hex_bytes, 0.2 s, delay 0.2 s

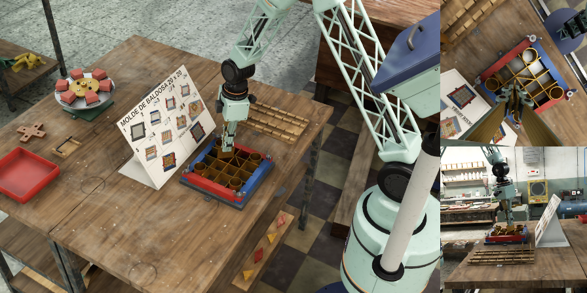R 20 1285 1390, -10 99 -3, 24 0 -97, 2. Base. Camera 1403, 0 68 73, 100 0 0

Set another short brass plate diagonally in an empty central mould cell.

7DE7FB8477FA88C80BFFF800800800
